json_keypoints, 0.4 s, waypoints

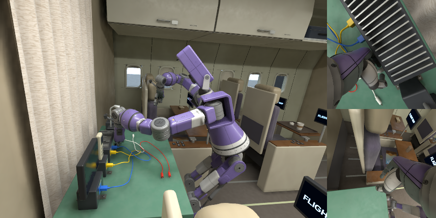R 423 -297 193, 28 26 -93, -31 -89 -34, 13, tips 15 27 124, 15 67 125, 6 44 74, -10 40 66. L 634 80 39, 16 -75 -64, 16 -62 77, 13, tips 17 -27 106, 17 -67 107, 6 -44 74, -10 -40 66. Base. Camera 335 1083 569, 1 -96 -29, -100 -3 6
{"right": {"points": [390.2, -327.6, 304.2, 428.7, -282.3, 198.6, 418.2, -311.6, 187.4], "thumb": [14.9, 27.2, 124.5], "index": [15.4, 67.1, 125.3], "middle": [5.8, 43.6, 74.3], "ring": [-9.8, 40.5, 66.0]}, "left": {"points": [614.8, 170.0, 116.2, 636.6, 69.6, 52.1, 631.4, 90.2, 26.6], "thumb": [16.8, -27.2, 106.3], "index": [17.3, -67.0, 107.5], "middle": [6.5, -43.8, 73.9], "ring": [-10.0, -40.4, 65.6]}, "base": [0.0, 0.0, 0.000]}

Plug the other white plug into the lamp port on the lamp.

{"right": {"points": [390.0, -327.5, 304.1, 428.4, -282.2, 198.5, 418.0, -311.5, 187.3], "thumb": [14.6, 26.9, 124.0], "index": [15.3, 67.2, 125.3], "middle": [5.7, 43.7, 74.5]}, "left": {"points": [607.1, 184.6, 158.3, 611.9, 89.1, 84.0, 610.2, 111.8, 61.6], "thumb": [17.8, -27.5, 106.3], "index": [17.3, -65.9, 107.5], "middle": [6.5, -43.9, 74.6], "ring": [-10.0, -40.4, 66.6]}, "base": [0.3, 0.0, 0.000]}
